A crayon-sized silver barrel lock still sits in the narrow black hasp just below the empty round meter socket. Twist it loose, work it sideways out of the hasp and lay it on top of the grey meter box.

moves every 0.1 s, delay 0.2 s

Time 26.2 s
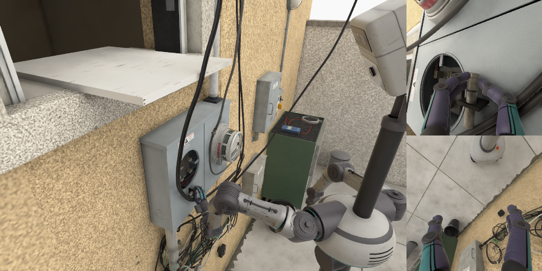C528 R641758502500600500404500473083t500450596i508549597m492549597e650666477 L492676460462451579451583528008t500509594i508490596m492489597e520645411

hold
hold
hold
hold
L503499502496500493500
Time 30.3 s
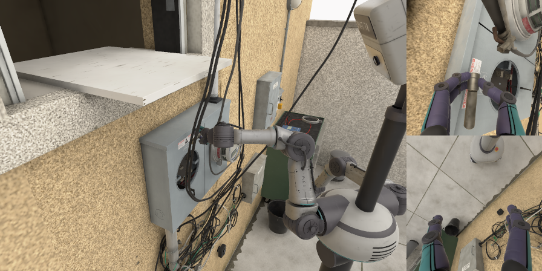C528 R641749502500600500404500473083t500450596i508549597m492549597e650657477 L496605450457540581552585486008t500509595i508490596m492489597e569596415

R501489499e500490499 L501489500e501482501
hold
hold
hold
hold
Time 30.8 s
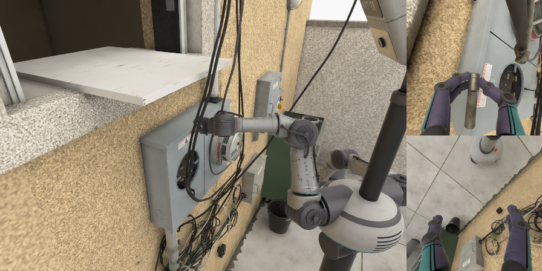C528 R641741502500600500404500473083t500450596i508549597m492549597e650650477 L496597450457540581552585486008t500509595i508490596m492490597e570587415

R500499500
L496498502500500498500
L489497508500499496500e485506509
L479496515499499493500e473511513
L470495522498498490500
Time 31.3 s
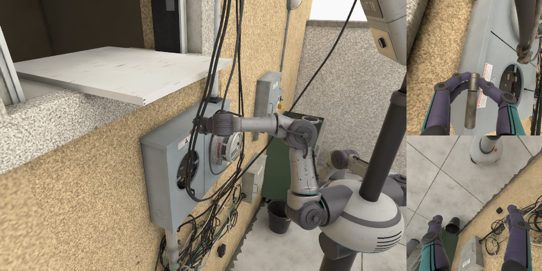C528 R641741502500600500404500473083t500450596i508549597m492549597e650650477 L495597451458540581553583486008t500509595i508490596m492490597e569587415

L468497523499498490500
L470499519500499493500
L477502514500500496500
L485505510
L492506506500500500500
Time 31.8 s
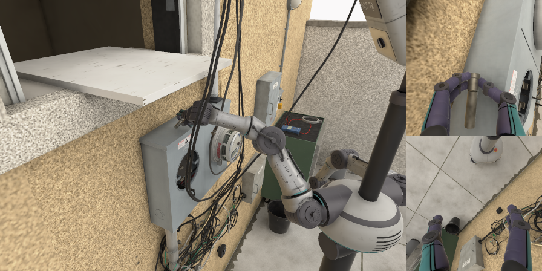C528 R641741502500600500404500473083t500450596i508549597m492549597e650650477 L480596461462548579565574486008t500509595i508490596m492490597e549595419

L496507503
L499507501
L500506500
L501503499
hold
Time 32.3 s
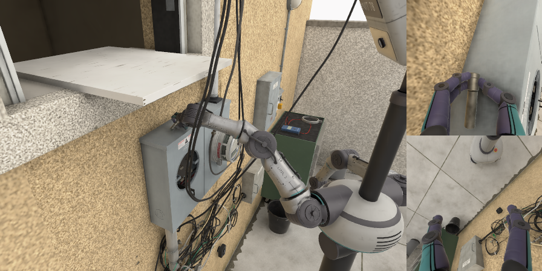C528 R641741502500600500404500473083t500450596i508549597m492549597e650650477 L476600463462549579566574486008t500509595i508490596m492490597e543599419

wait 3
Lt500468473m500533470
hold
hold
L500499499t500481490i500518491m500520489
L500498499t500500499i500500501m500500501
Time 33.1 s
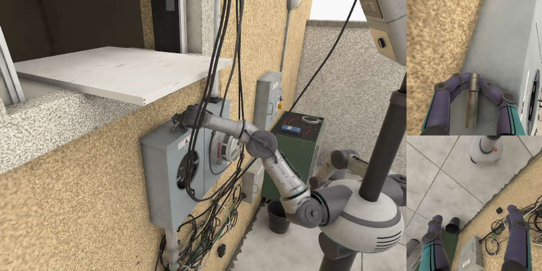C528 R641741502500600500404500473083t500450596i508549597m492549597e650650477 L476601463462548579566574486008t500510595i508491596m492490596e544599420

Lt500500499i500499500m500499500
Lt500499499i500499500m500499500
Lt500498499i500499499m500499499
Lt500499500i500499500m500499500
L501499500t500503500i500495500m500495500
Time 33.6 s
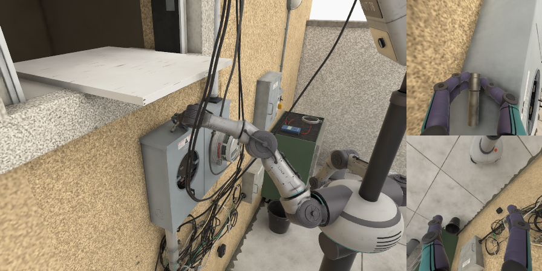C528 R641741502500600500404500473083t500450596i508549597m492549597e650650477 L476601463462548579566574486013t500513595i508489597m492488597e544599420

L501497499t500507500i500493500m500493500
L503493497t500506500m500494500
L507488494500499500500m500497500
L514485488499498500500
L521484483499497501500
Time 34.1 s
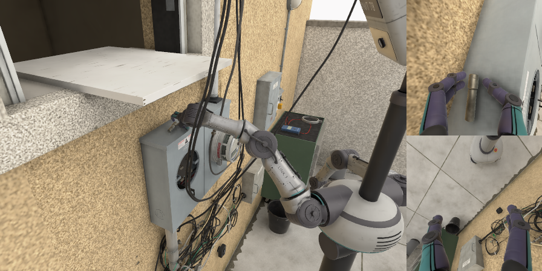C528 R641741502500600500404500473083t500450596i508549597m492549597e650650477 L477599463462548579566574486024t500518595i508483596m492482597e544599419

L527487479498496501500
L530491476498495501500
L531494475498495501500t500500501
L530495476498495501500
L524496480498496501500
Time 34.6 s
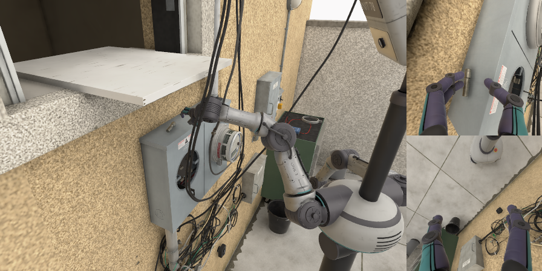C528 R641741502500600500404500473083t500450596i508549597m492549597e650650477 L488593454457550575566574489026t500519595i508482596m492481597e558591419

L517497485499497501500
L509499492
hold
hold
hold
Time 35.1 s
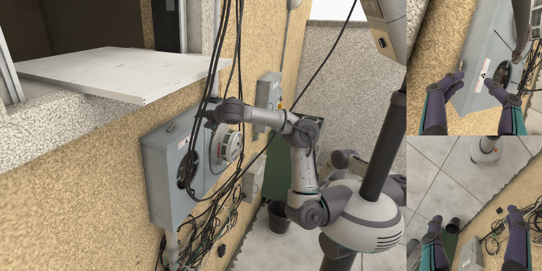C528 R641741502500600500404500473083t500450596i508549597m492549597e650650477 L499591444451550571565575491026t500519596i508482596m492481597e572588418

hold
hold
hold
hold
hold
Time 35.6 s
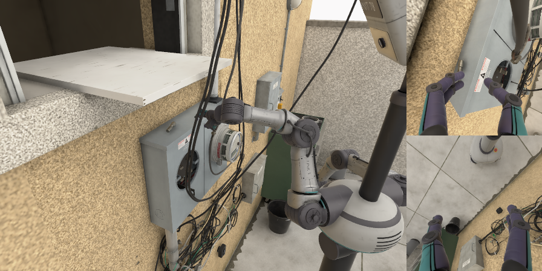C528 R641741502500600500404500473083t500450596i508549597m492549597e650650477 L499591445451551571565575491026t500519596i508482596m492481597e572588418

hold
hold
hold
hold
hold
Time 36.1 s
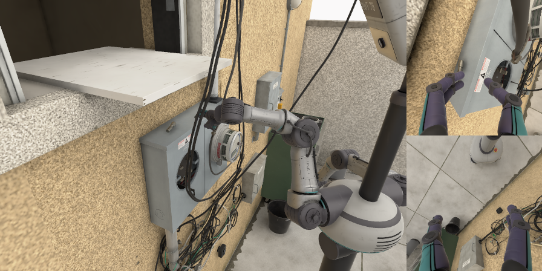C528 R641741502500600500404500473083t500450596i508549597m492549597e650650477 L499591445451551571565575491026t500519596i508482596m492481597e572588418

done
